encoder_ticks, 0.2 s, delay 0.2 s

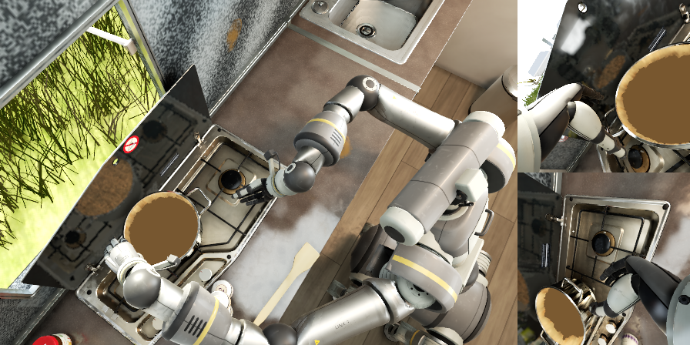R joints 133 0 -86 92 -116 74 34, 672 231 1055, 61 75 -26, 12 -41 -90, 42, tips 12 12 104, 18 67 105, 3 67 105, -10 68 102, -23 69 91. L joints 130 62 -74 59 88 -66 -21, 789 514 1080, 17 10 -98, -96 23 -15, 81, tips 13 10 103, 18 -89 104, 3 -90 105, -11 -90 102, -24 -88 86. Torso joints 127. Camera 452 425 1933, 22 -29 -93, -83 -56 -2
3558,2043,1072,3100,724,2893,2437,42,12,12,104,18,67,105,3,67,105,-10,68,102,-23,69,91,3532,2755,1207,2714,3049,1293,1814,81,13,10,103,18,-89,104,3,-90,105,-11,-90,102,-24,-88,86,127

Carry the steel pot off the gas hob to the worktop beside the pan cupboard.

3549,1951,1038,2981,685,2851,2585,42,12,12,104,18,67,105,3,67,105,-10,67,102,-23,69,91,3535,2655,1222,2494,3077,1303,1664,81,13,10,103,18,-89,104,3,-90,105,-11,-90,102,-24,-88,86,127
